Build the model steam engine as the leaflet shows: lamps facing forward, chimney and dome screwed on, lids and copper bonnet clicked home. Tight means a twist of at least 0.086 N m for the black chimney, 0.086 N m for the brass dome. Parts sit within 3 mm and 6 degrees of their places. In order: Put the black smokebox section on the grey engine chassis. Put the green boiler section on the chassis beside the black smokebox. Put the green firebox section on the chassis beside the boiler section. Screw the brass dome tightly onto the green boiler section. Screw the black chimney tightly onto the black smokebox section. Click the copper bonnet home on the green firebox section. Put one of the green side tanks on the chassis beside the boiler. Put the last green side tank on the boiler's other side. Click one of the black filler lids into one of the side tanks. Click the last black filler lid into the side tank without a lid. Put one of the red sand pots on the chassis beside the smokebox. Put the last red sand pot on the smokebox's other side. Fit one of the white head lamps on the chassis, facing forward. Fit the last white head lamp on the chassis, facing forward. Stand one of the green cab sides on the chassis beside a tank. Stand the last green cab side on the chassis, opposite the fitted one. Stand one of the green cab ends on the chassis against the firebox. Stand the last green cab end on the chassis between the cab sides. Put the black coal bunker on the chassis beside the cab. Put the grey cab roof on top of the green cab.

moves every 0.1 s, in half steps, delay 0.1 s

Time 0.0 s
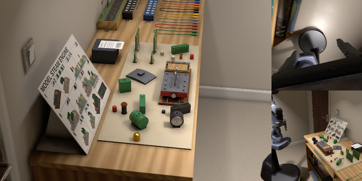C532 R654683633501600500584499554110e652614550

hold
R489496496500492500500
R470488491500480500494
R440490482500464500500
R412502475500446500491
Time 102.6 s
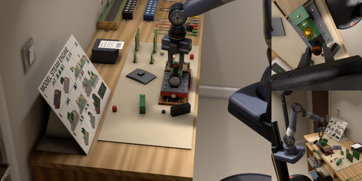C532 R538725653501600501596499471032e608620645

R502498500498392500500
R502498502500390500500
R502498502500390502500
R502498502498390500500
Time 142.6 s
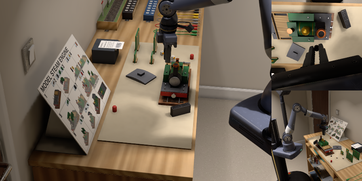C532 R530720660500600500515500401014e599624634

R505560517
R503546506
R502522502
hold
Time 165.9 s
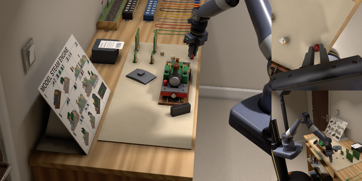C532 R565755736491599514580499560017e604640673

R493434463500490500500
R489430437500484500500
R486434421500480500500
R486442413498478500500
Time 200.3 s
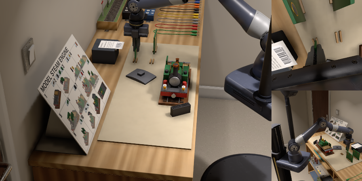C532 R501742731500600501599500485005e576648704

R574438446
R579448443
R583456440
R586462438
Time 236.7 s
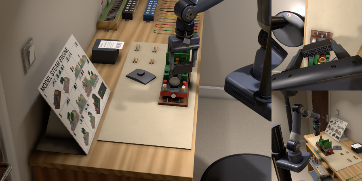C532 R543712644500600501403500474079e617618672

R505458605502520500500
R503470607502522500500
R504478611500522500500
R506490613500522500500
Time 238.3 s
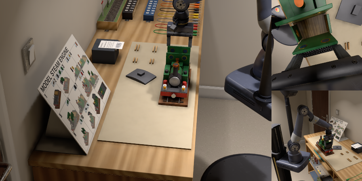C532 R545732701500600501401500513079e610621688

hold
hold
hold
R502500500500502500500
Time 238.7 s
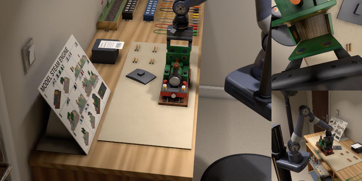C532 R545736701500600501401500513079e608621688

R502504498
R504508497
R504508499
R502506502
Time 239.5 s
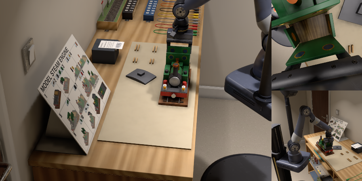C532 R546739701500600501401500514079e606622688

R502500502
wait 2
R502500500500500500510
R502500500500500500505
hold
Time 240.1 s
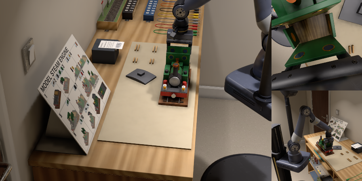C532 R546740701500600501401500514082e605622688

hold
R502494502
R502478502
R502458500
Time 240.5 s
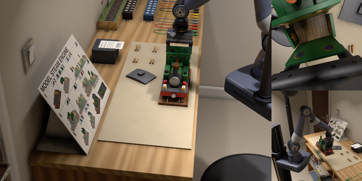C532 R546739701500600501401500514084e606622688

R502446500
R502440500
R502434500
R500430500500502500497
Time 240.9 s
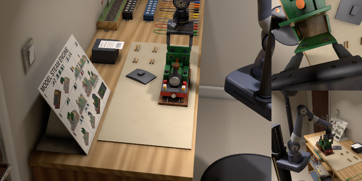C532 R545727701500600501401500514084e612620687

R487432498500506500500
R469438495500512500480
R443464490500520500500
R424498485498528498474
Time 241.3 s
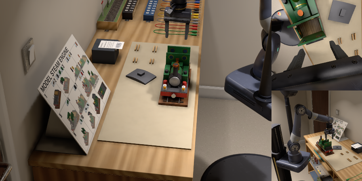C532 R540713700500600501402499521068e617618686

R416530485498532498500
R416548485500532500481
R422562486500528502500
R429570488500526502500
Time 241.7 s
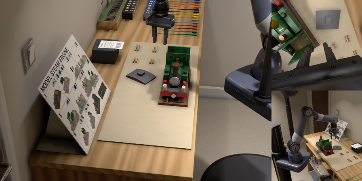C532 R522720697501600501410500543036e600625687

R433580490500526502500
R441582490500522502500
R454588490500518502500
R466584494500514500500
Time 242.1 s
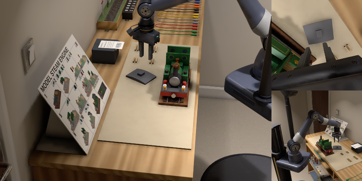C532 R506740694501600501420500560036e580640687

R481568497
R492546499500504502500
R500524500
hold
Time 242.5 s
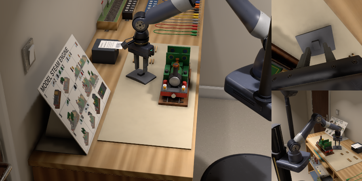C532 R503751694501600501423500563036e574646687

hold
hold
R502512500
R502524498500498500500
R502522498
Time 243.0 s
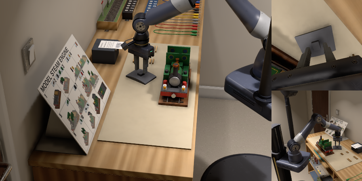C532 R503753694501600501422500563036e573648687

R502508500
hold
R502500502
R502500500498500502464
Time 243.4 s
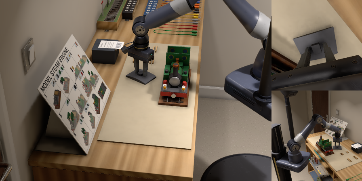C532 R503755693501600501422500562036e572648687

hold
R502496500500500500500
hold
hold
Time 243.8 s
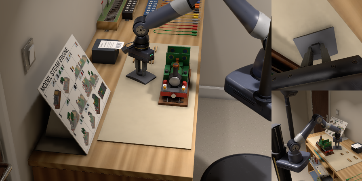C532 R504756693500600501422500562022e572648687

hold
R502484500
R502460500
R506432499500498500500
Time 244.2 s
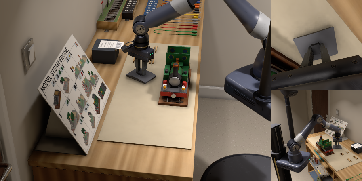C532 R503753693500600501422500562021e573648687

R510410498500496500500
R516402497500494500500
R524402496500492500500
R535404494500488500500
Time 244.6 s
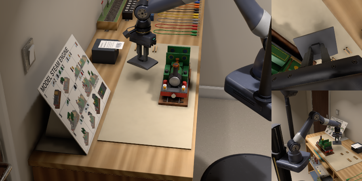C532 R506732693500600501419500559021e583637686

R547408491500484500500
R559418489500478500500
R573430487500472500500
R583448485500470498500
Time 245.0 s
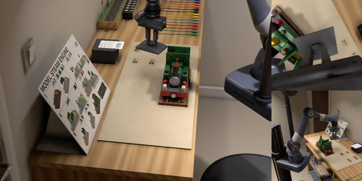C532 R519714690500600501411499545021e598626684

R589468484500468498500
R589490484500466500500
R587510484500466500500
R569524488500474498500
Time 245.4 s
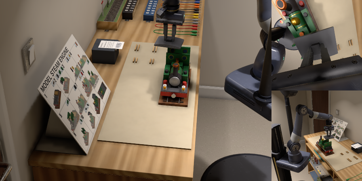C532 R535711687499600501403499525021e611620683

R545532492500484498500
R520524498500494500500
R508510501
hold
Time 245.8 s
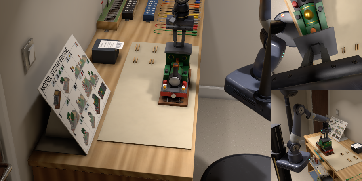C532 R543717686500600501401500514021e618618682

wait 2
R503500506
R504502509500500502500
R504502511499500504500
R504500511499500504500
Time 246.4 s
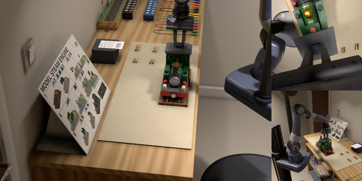C532 R544717686500600501401500514021e618618682

R502500514501500504500
R504502511
R503502506500500502500
hold
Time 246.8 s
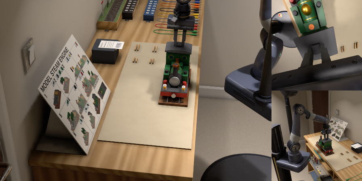C532 R544718689497600501401497514021e619617683

R502502502
R502504502
R498502500
R498500500
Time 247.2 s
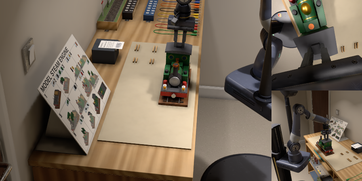C532 R544719689497600501401496514021e619617683

R500500502499500496500
R502502502499500494500
R502504502499500496500
hold
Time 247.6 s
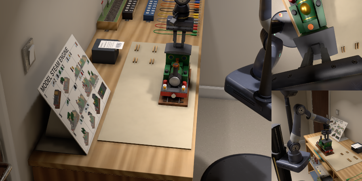C532 R543719689499600501401499514021e617618683

R502500500
hold
hold
R502498502500500500510
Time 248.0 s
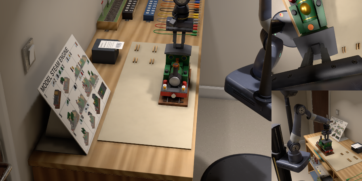C532 R543720689500600501401500514021e616618683

R502498502500500500505
hold
R504486501
R502468502500500500505
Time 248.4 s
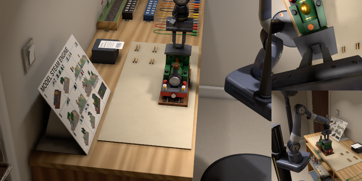C532 R543720689500600501401500514026e616618683

R497446509
R491430518500500500525
R480426534
R470436548500500500520
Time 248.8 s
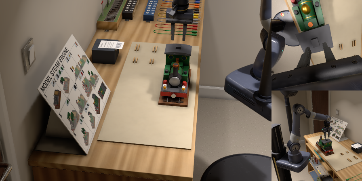C532 R542709691500600501401500514040e620617683

R466452557
R466470557
R473490543
R485508527
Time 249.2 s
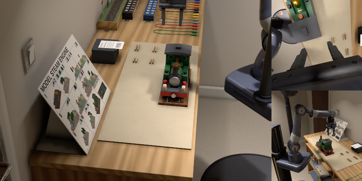C532 R535698702500600500401500514060e615618686

R494512513
hold
hold
hold
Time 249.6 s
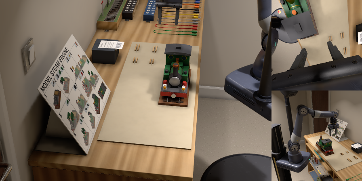C532 R533700706500600501401500514060e612620688

hold
hold
hold
hold
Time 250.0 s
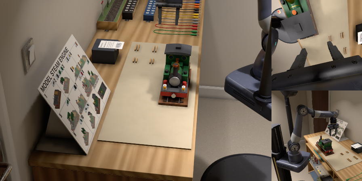C532 R533700706500600501401500514060e612620688

R502498502
hold
hold
hold
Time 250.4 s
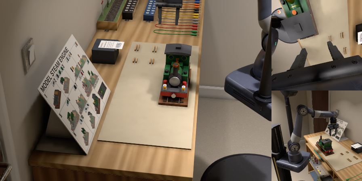C532 R533700706500600501401500514060e612620688

done
